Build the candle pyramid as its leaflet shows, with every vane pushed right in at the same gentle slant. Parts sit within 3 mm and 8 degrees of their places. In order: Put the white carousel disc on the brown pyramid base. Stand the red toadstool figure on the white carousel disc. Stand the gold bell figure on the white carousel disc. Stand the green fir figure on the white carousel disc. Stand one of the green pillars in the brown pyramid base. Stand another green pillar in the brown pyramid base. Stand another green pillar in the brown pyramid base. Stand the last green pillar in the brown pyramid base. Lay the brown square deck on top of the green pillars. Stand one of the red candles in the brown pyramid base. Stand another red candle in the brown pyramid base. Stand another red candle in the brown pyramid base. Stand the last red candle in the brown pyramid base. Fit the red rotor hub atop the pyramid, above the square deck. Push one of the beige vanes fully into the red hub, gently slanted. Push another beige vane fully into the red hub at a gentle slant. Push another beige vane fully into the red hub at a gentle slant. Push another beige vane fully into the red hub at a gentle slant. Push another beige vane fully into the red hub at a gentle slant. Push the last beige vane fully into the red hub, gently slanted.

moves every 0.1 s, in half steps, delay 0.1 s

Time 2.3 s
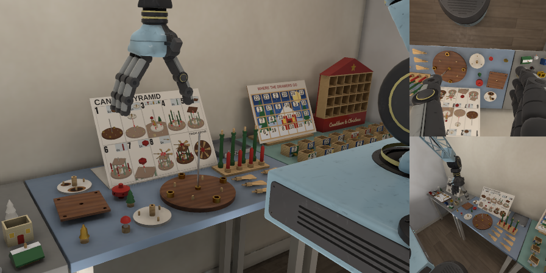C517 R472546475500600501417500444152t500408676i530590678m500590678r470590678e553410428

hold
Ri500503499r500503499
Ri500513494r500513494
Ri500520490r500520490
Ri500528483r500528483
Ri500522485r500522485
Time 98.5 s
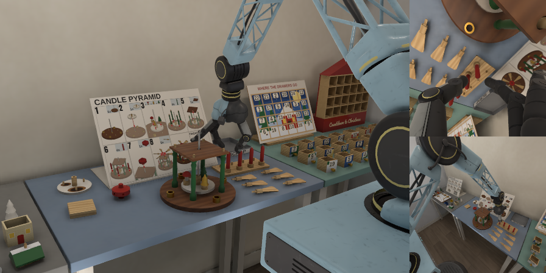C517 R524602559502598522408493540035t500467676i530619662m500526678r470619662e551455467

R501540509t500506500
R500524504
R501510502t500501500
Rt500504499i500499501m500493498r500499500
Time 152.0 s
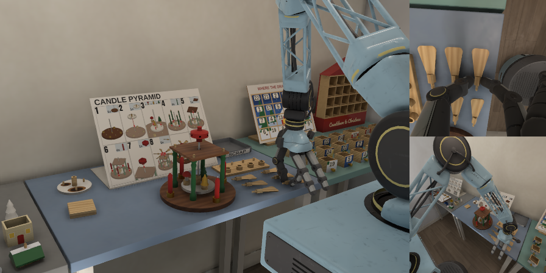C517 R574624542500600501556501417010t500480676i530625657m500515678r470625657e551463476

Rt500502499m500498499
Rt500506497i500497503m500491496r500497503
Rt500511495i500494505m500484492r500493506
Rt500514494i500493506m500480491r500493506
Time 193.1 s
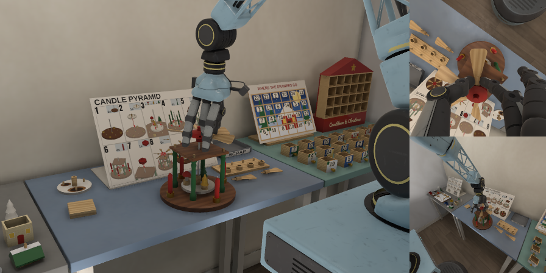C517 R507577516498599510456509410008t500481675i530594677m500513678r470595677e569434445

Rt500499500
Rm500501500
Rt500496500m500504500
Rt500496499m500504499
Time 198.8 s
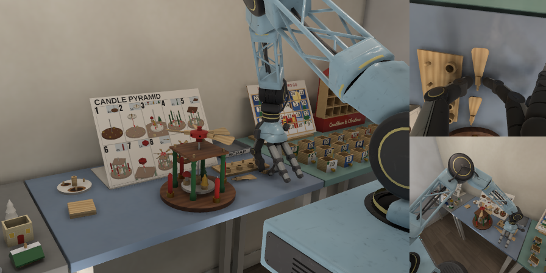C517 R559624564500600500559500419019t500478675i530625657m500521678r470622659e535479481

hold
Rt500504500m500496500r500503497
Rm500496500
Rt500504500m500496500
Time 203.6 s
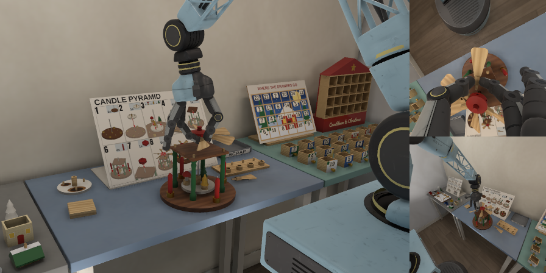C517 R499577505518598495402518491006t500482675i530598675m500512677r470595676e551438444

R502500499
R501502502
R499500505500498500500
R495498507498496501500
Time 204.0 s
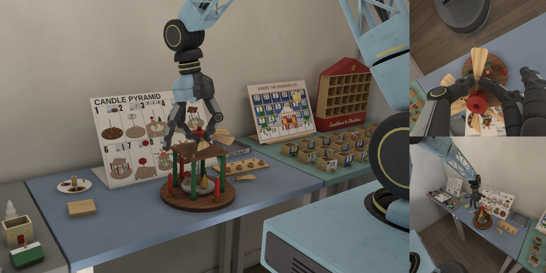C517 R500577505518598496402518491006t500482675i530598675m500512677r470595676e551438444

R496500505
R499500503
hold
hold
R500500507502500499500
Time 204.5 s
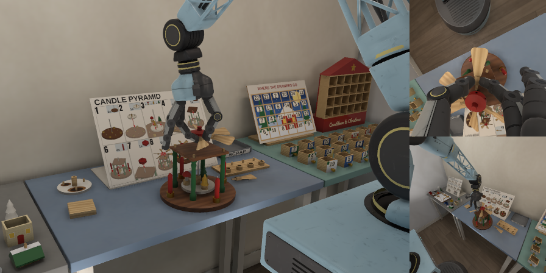C517 R499577506518598495402517489006t500482675i530598675m500512677r470595676e551439444

R496500514
R496500514
R498500513
hold
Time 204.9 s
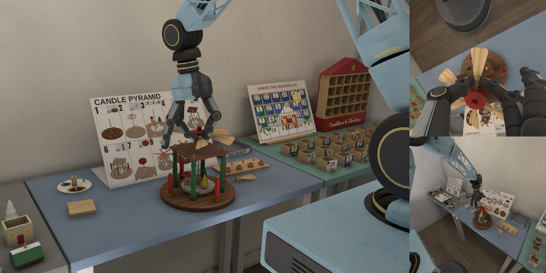C517 R498577508518598496402518489006t500482675i530598675m500512677r470595676e550440445

hold
hold
R501500506
R500500512500502500500
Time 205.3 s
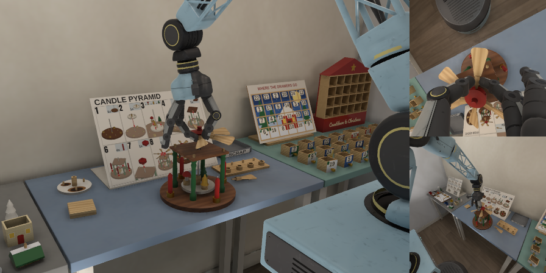C517 R498577509518598496402518489006t500482675i530598675m500512677r470595676e550440446

R499500514
R498500513498502501500
hold
hold
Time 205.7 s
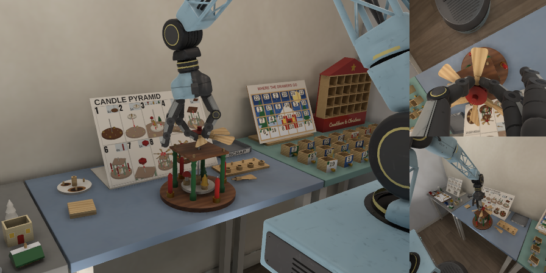C517 R498577511518598495402517491006t500482675i530598675m500512677r470595676e549441448

hold
hold
Rt500506498m500491497
Rt500499500m500499500
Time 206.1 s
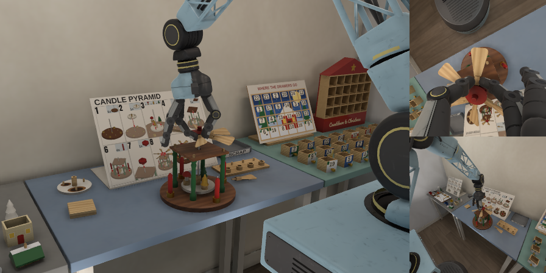C517 R498577511518598495402517491006t500482675i530598675m500512677r470595676e549441448

Rm500501500
Rt500499500
Rt500499500m500500499
Rm500501500
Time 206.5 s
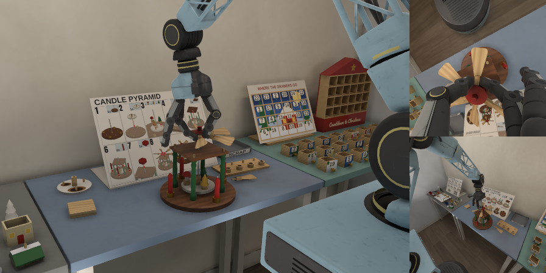C517 R498577511518598495402517491010t500480675i530598675m500514678r470595676e549441448

Rt500496500m500504500
Rm500504500
Ri500505497m500504500r500505497
Rt500499500i500515491m500504500r500516491
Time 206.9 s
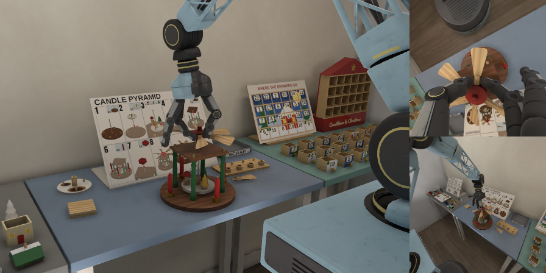C517 R498577511518598495402517491016t500477675i530598675m500517678r470595676e549441448

R498484501i500516490r500520488
R492458502500502500500i500516489r500519488
R493436509500518500500i500513490r500514490
R502426520501548502500i500510492r500509493
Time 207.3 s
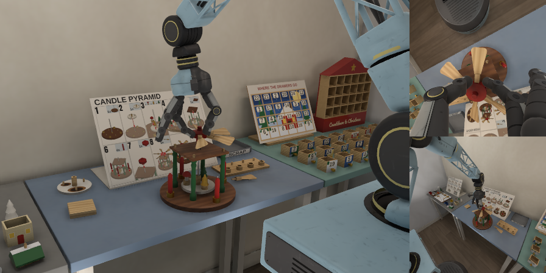C517 R497571512517598494402517493020t500477676i530616664m500520678r470617663e551439446

R513440527501572502500r500505496
R522468529501584502500i500503497r500503497
R525492527501590502500
R528504528504590502500
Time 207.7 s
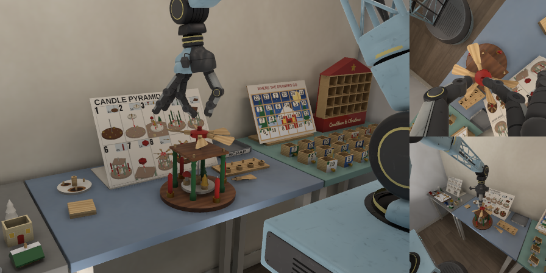C517 R500561517511599488412515545020t500476676i530624658m500521678r470624658e553438445

R530506527504590502500
R529506525504590502500
R530506524504590500500
R530506524504590500500
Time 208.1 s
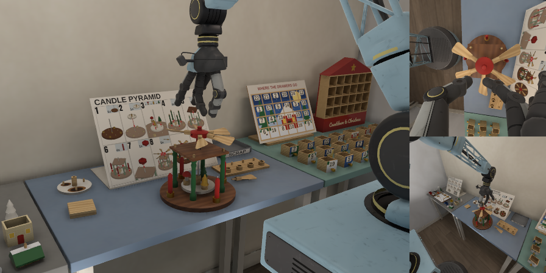C517 R505562522502599486453513587020t500476676i530624657m500521678r470624657e554438445

R529506525504590500500
R529506525503588498500
R529508525503588498500
R528508523505590497500
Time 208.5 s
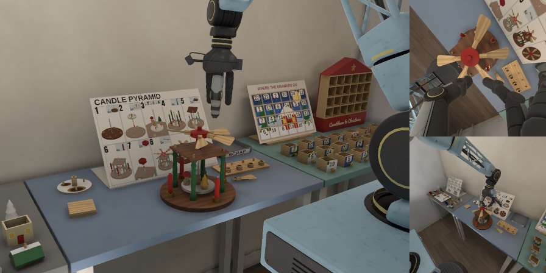C517 R512564528494599491526510596020t500476676i530624657m500521678r470624657e553437442

R528506523504590495500
R526506524502590496500
R527506526502590496500
R527506526501588495500
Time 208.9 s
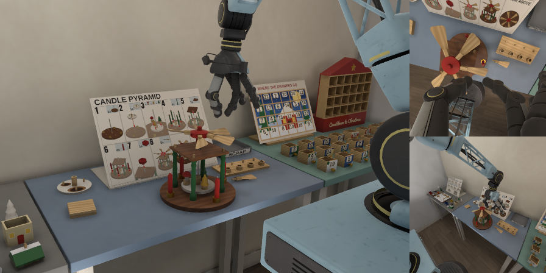C517 R518565534492600498581507558020t500476676i530624657m500521678r470624657e550437441

R526506524500588496500
R527508526500590496500
R527508526500590496500
R526508524499590494500
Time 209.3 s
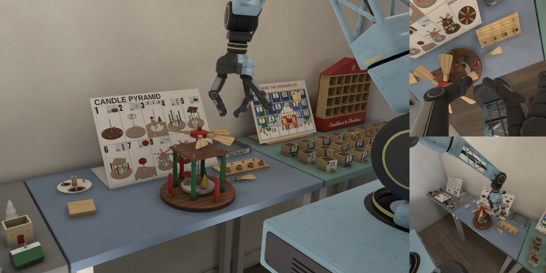C517 R524567539495600501600505494020t500476676i530624657m500521678r470624657e543440441

R526514524497588495500
R526528524498584497500
R523552524499576498500
R520578518499566498500
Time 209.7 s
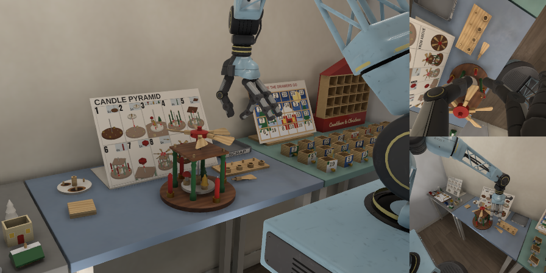C517 R529570544499600501580502440020t500476676i530624657m500521678r470624657e537444443

R515594514499548498500
R509596507499528498500
R504592502500512500500
R501590502
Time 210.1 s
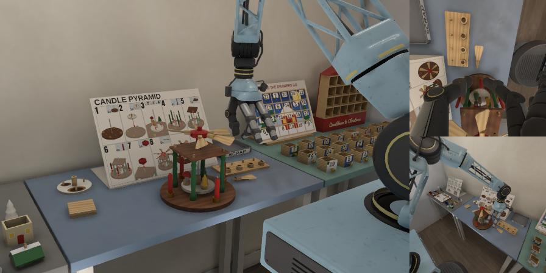C517 R532589547500600500553500415020t500476676i530624657m500521678r470624657e528455452

R501590502
R499590498
R501582497
R502570499
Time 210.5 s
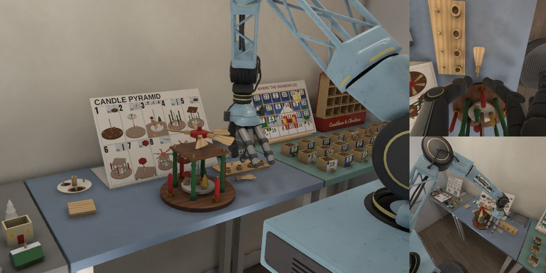C517 R532611547500600499551499414020t500476676i530624657m500521678r470624657e524466463

R502546499
R499520498
R500502500
hold
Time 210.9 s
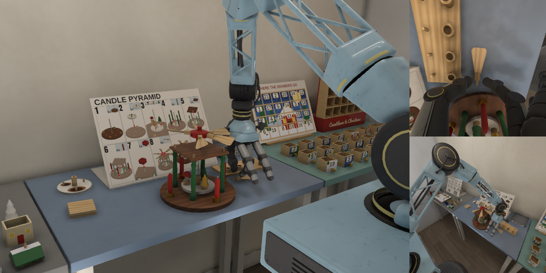C517 R532619547500600500551500414020t500476676i530624657m500521678r470624657e524469465

hold
R500514500500502500500
R500526500
R500530500
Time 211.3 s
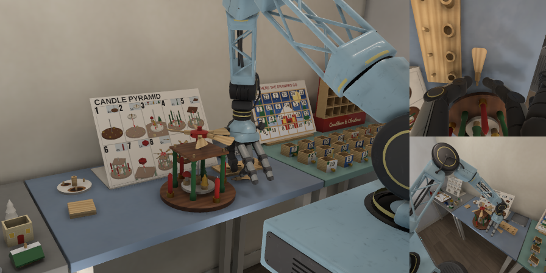C517 R532620547500600500551500414020t500476676i530624657m500521678r470624657e523470466

R502522499
R500512500500500500500
hold
Rt500500501
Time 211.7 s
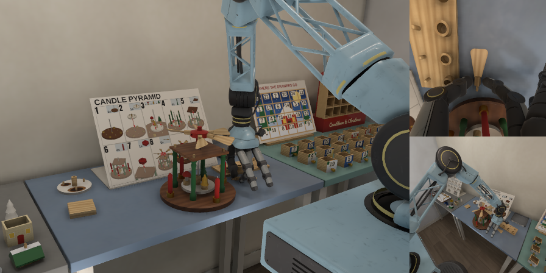C517 R532624547500600500551500414019t500478676i530624657m500521678r470624657e523473468

hold
Rm500499501
Rt500503500m500496500
Rt500504500m500495500
Rt500505500m500494500
Rm500495500
Rt500505500m500495500
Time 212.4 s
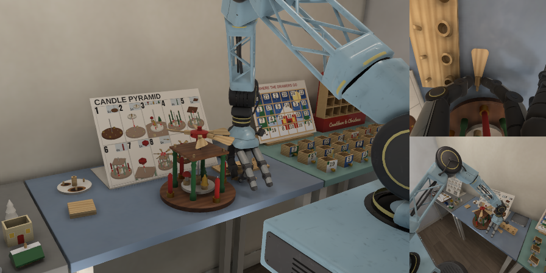C517 R532624548500600500551500414013t500480676i530624657m500516678r470624657e523472468

Rt500505500m500495500
Rt500503499i500500501m500495498r500500501
Rt500507497i500496504m500488495r500497503
R501506497t500512494i500493506m500481490r500493506
